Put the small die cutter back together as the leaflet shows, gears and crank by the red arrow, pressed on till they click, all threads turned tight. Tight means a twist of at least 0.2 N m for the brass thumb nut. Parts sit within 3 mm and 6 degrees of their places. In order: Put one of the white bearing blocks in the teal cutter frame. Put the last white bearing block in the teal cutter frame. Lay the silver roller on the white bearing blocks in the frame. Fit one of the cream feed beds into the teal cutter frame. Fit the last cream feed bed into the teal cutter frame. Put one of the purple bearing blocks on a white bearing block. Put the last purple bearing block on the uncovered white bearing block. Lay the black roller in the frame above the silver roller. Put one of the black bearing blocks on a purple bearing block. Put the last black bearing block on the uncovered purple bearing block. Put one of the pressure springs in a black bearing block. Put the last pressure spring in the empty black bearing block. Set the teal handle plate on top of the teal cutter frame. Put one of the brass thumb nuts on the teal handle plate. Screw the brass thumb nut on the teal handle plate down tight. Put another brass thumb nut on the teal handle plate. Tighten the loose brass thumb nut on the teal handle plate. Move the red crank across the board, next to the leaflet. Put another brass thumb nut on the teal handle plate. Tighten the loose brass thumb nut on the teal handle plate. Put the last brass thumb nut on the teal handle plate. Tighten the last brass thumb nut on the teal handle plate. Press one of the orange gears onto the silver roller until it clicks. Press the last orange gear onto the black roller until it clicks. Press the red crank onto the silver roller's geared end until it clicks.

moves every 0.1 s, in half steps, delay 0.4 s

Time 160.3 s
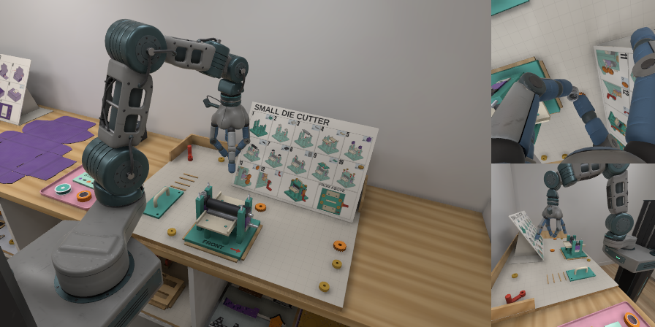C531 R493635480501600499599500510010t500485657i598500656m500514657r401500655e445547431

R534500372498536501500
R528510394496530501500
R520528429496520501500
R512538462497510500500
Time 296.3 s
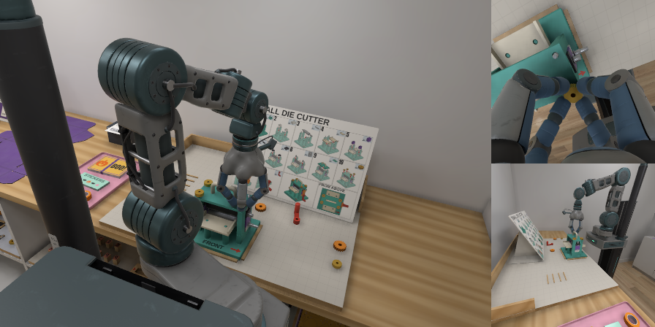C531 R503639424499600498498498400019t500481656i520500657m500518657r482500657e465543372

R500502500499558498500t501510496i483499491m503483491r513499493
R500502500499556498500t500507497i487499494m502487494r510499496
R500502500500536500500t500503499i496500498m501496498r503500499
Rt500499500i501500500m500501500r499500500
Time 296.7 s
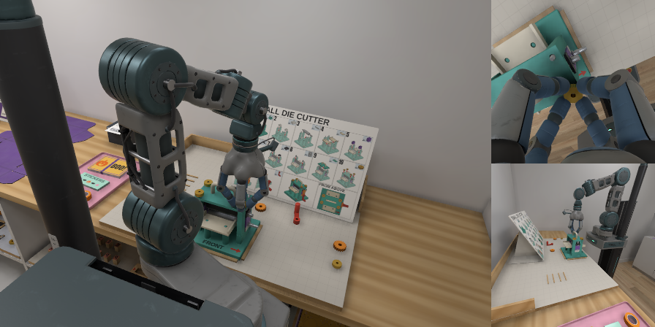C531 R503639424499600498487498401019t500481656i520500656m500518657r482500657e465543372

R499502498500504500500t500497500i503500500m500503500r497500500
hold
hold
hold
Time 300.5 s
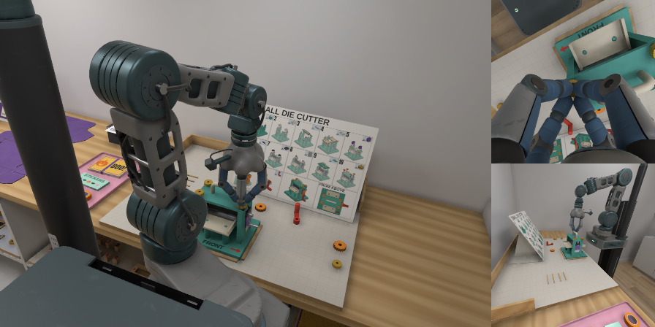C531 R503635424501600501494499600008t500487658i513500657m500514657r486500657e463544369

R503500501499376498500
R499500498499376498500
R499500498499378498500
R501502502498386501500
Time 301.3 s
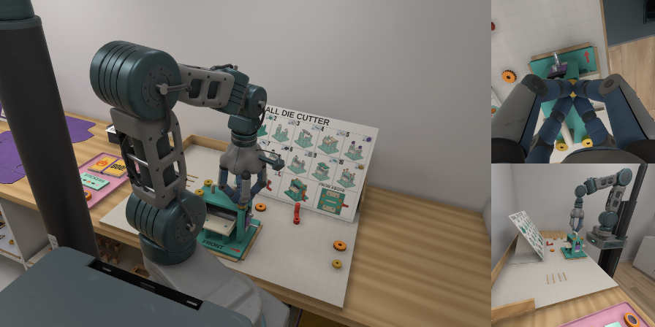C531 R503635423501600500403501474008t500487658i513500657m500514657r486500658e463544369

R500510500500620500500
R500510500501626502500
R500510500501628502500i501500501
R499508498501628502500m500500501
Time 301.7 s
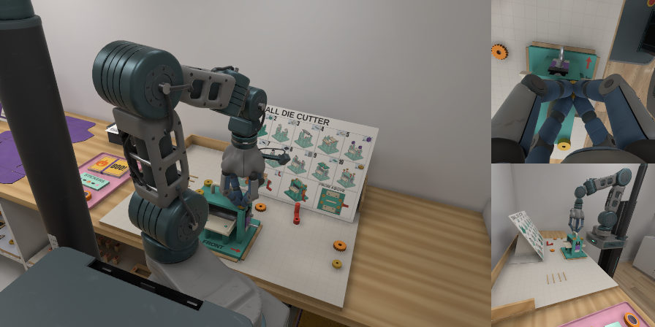C531 R503637424501600500410501456008t500487657i513500657m500514657r486500657e464544370

R499510498500626500500
R499510498499626503500t500498501
R499510498499626503500
R499510498499626503500i502500501
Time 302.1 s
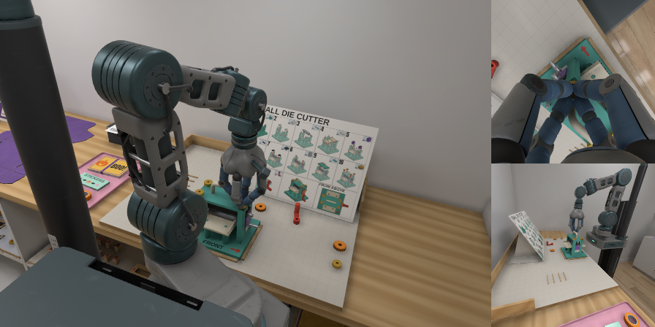C531 R503637424501600501408501540008t500487657i513500657m500514657r486500657e464544370

R499510498500628500500
R499510498500628500500i502500501
R499510498501626502500t500498502i502500502
R499510498501626502500
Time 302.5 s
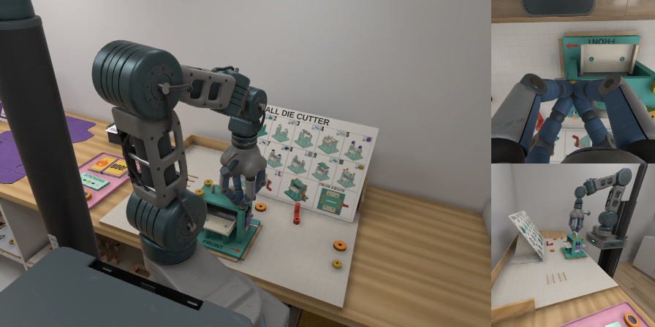C531 R503637424501600501473500596008t500487657i513500657m500514658r486500657e464544370

R499510498501626502500i503500502
R499510498499626503500
R499510498501628502500t500497502
R499510498500628500500
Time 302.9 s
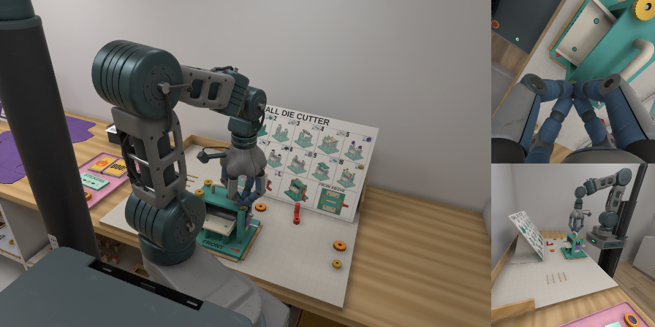C531 R503637424501600501559499581008t500487657i513500657m500514658r486500657e463544370

R497510499500626500500t500496501
R500510500500626500500i503500501
R500510500500626500500
R500510500500628500500
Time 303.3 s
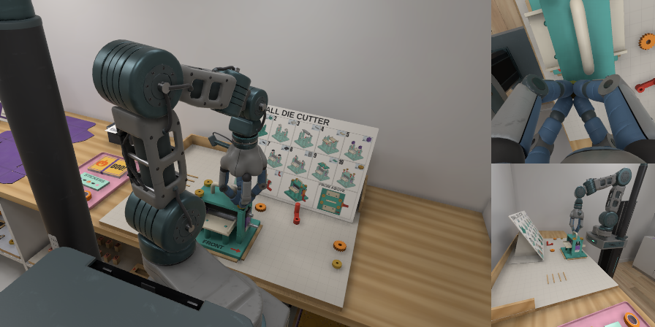C531 R503637424500600501600500505008t500487658i513500658m500514658r486500657e463544370

R500510500501628502500m500501499
R500510500501618502500
R500510500500576500500m500501500
R500510500500532500500i504500502
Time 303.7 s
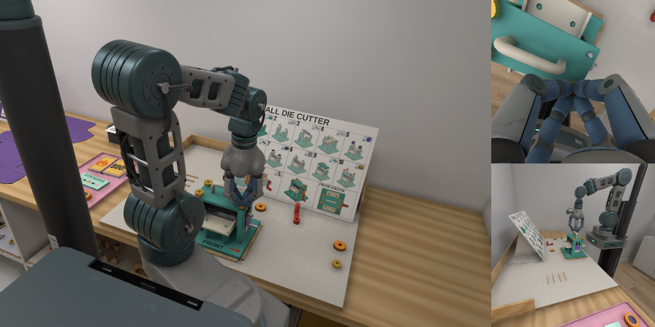C531 R503637424501600500566500425009t500486657i513500657m500514658r486500657e463544370

Rt500500501m500500501
hold
Rt500501500
R500504500
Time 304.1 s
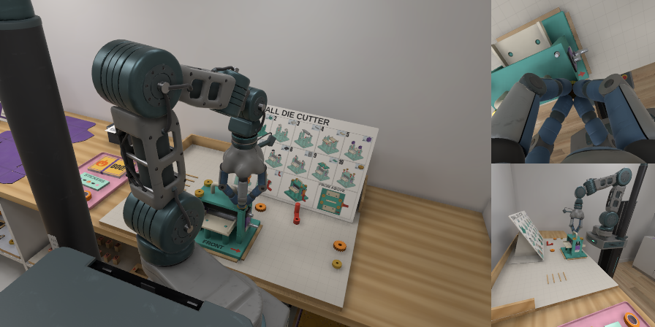C531 R503637424501600500497500400011t500484658i513500657m500514657r486500657e463544370

R500496500t500501499r499500501
R500492500498476501500
R500492500498428501500t500501499i502500501
R500496500500390500500i498500499r501500500
R500500500500378500500
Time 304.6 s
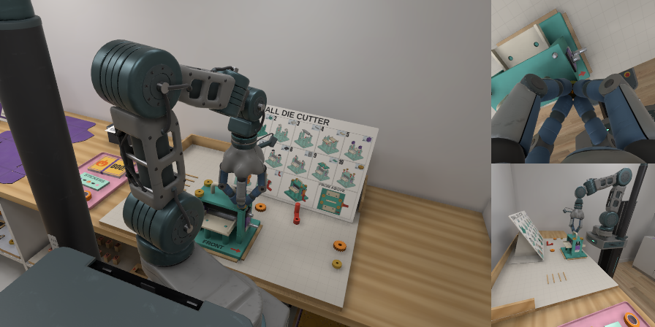C531 R503637424501600501494501400010t500485659i514500657m500514657r486500657e463544370

R500500500500376500500i497500499r501500499e498496504
R502500499497376499500
R499500498499376498500
R500502500500376500500
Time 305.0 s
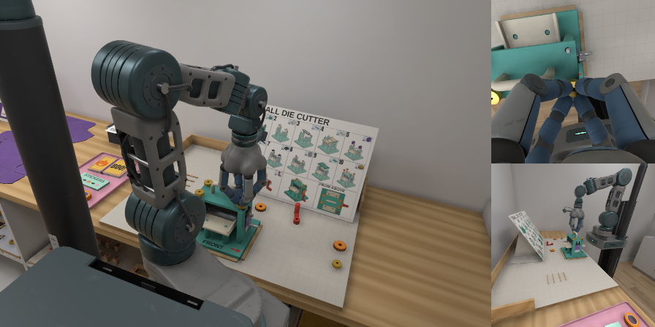C531 R503635424501600500537500407009t500486657i517500659m500514658r486500658e463544369

R501502502498376501500
R500500500498376501500
R502500499500376500500
R500500500500376500500
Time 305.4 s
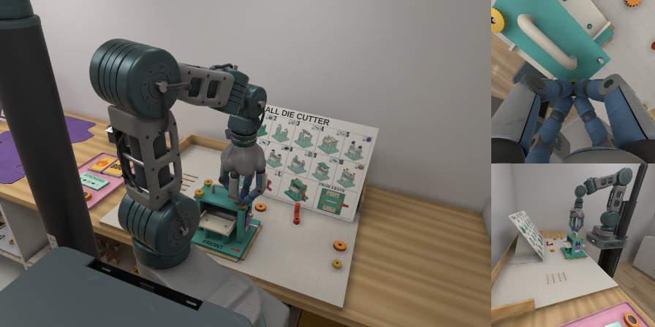C531 R503635424501600500596499471009t500486657i514500658m500514658r487500657e463543370

R500500500499376498500
R500500500499376498500
R500500500497376499500
R500500500498376501500
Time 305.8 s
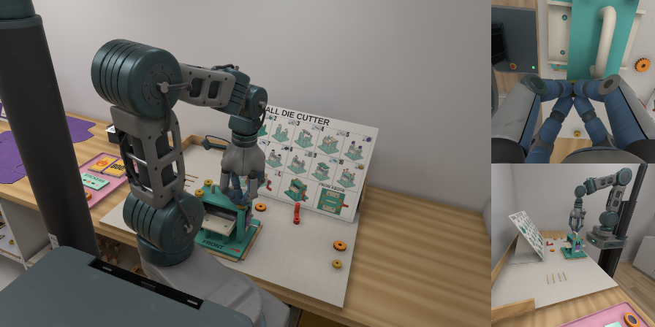C531 R503636424500600500582500557009t500486657i514500658m500514658r487500657e463544370

R500500500498376501500e498498504
R502500499500376500500
R499500498499376498500
R501500502499376498500
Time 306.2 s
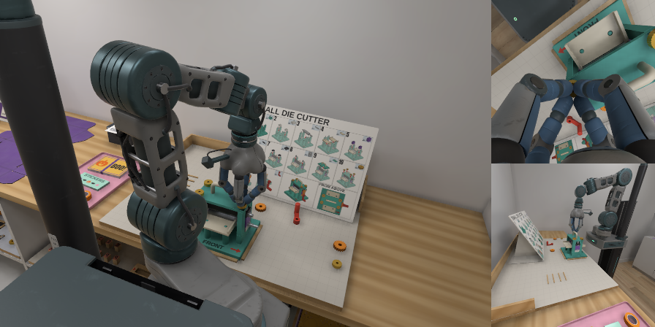C531 R503636424501600500507500600009t500486657i514500658m500514658r487500657e463544369

R501500502499376498500
R499500498500376500500
R500500500500376500500
R500500500500376500500
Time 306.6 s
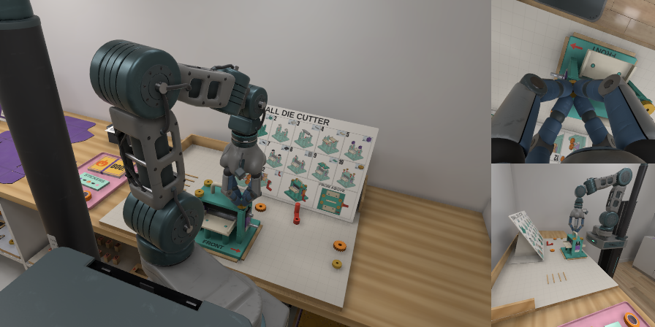C531 R503635424500600500427500568009t500486657i514500658m500514658r487500657e463544370

R500506500499404498500
R500514500499450498500
R502516499500512500500
R500510500501574502500
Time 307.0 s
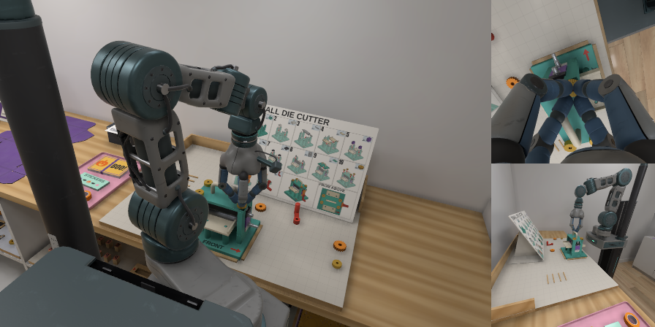C531 R503636424500600500401501485009t500486657i514500658m500514658r487500657e463544369

R500510500501612502500i501500500
R500510500500624500500
R500510500500626500500
R500510500501628502500r499500501
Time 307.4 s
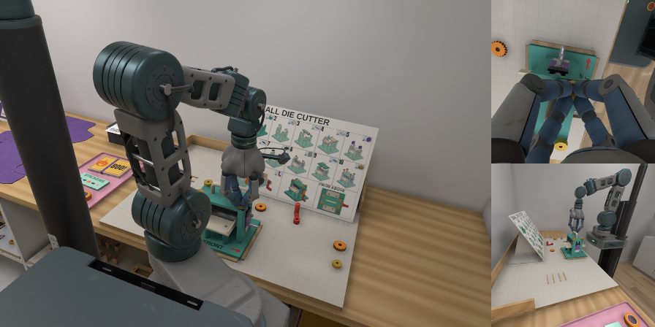C531 R503637424501600500414501449009t500486657i513500657m500514658r486500657e464544369

R502510499501628502500i501500501
R500510500501628502500t500499501m500499499
R499510498501626502500
R501510497499626503500i502500501
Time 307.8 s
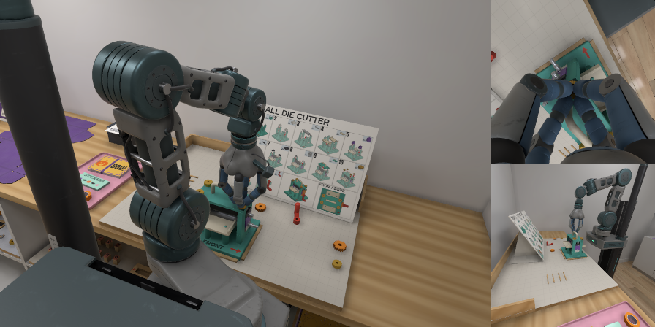C531 R503637424501600500404501529009t500486657i513500657m500514658r487500657e464544369

R499510498499626503500
R499510498501628502500
R499510498500628500500
R499510498500626500500
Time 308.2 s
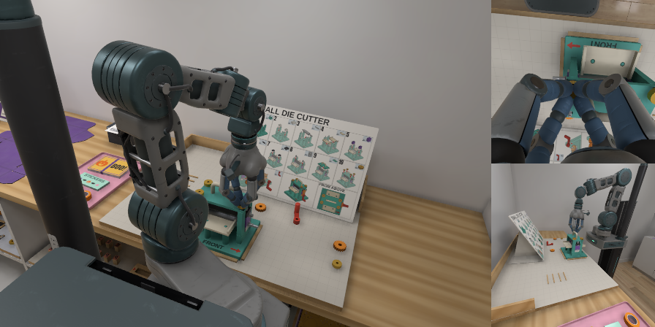C531 R503637424501600501463500593008t500487657i513500657m500514657r487500657e464544369

R499510498501626502500i502500501r498500501
R499510498501626502500t500498502i502500502m500501501
R499510498501626502500
R499510498500628500500
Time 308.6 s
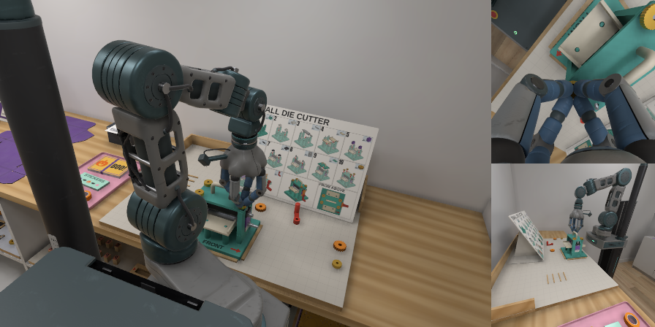C531 R503637424501600500550499587007t500487657i514500657m500513657r487500657e464544370

R500512500500628500500r498500501
R500512500500626500500t500497501
R500512500500626500500
R500512500500628500500
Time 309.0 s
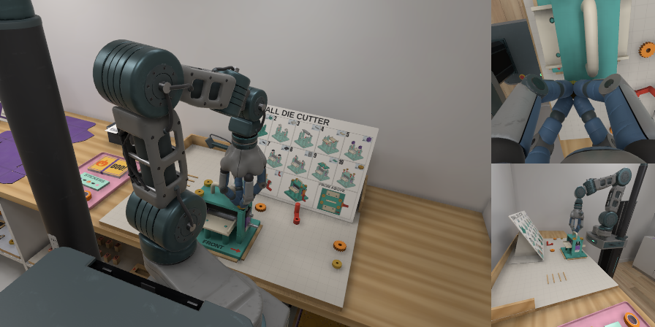C531 R503637424501600500599499516007t500487657i514500658m500514657r487500657e464544370

R500512500500628500500t500496502i502500501
R500512500500626500500
R499512498500600500500
R499512498500552500500
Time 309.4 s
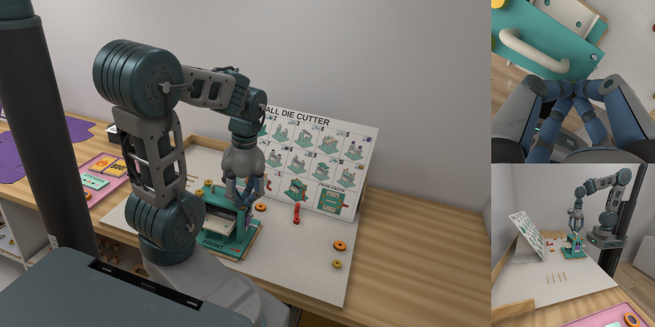C531 R503637424501600500574500433008t500487657i514500658m500514658r486500658e464544370

hold
hold
R500502500498502501500t500495502
R500494500498494501500r499500500
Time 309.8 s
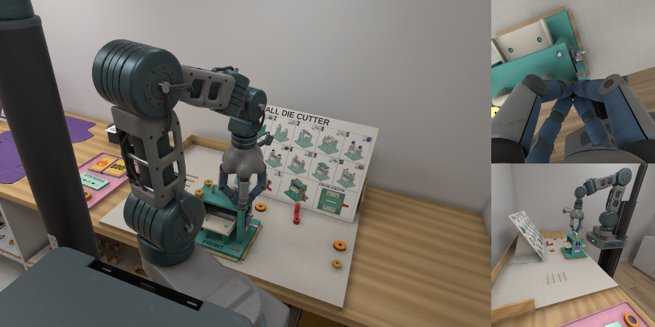C531 R503637424501600500507500400008t500487657i514500658m500514657r486500658e464544370

R500492500498452501500
R500494500500406500500t500500499i500500499r501500500
R500500500500382500500t500503499i499500499
R500500500498376501500t500503499r501500500e499496506
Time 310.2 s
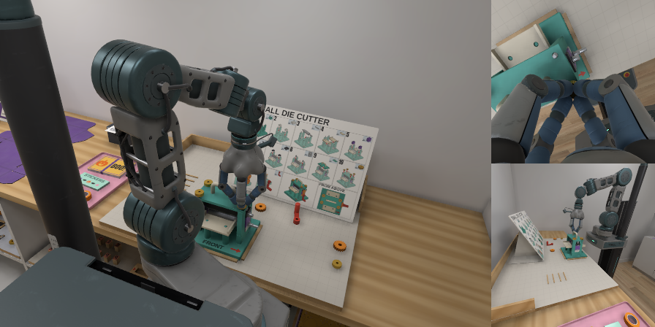C531 R503637424501600500494500400008t500486658i514500658m500514657r486500658e463544370

R500500500498376501500
R499500498500376500500
R503502501500376500500
R503502501499376498500
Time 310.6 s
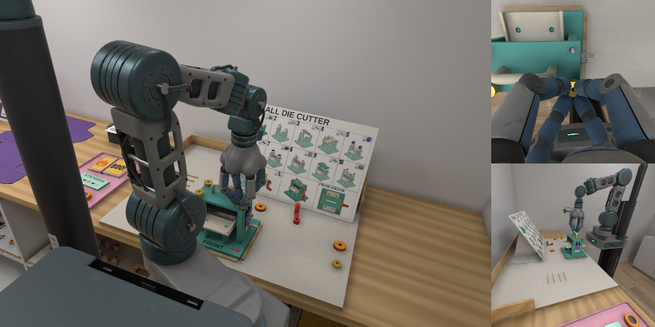C531 R503636424501600500548500412011t500484658i515500658m500514658r486500658e463544369

R500500500499376498500
R500498500500376500500
R500500500498376501500
R500500500497376499500
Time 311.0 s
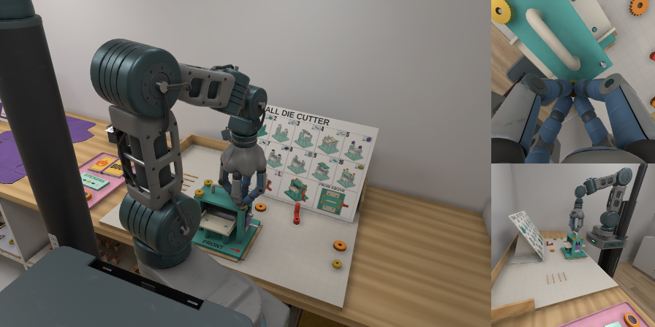C531 R503636424500600500598500482009t500486658i514500658m500514658r486500658e463543370

R500500500499376498500
R500500500500376500500
R500500500498376501500
R500500500497376499500e499498506
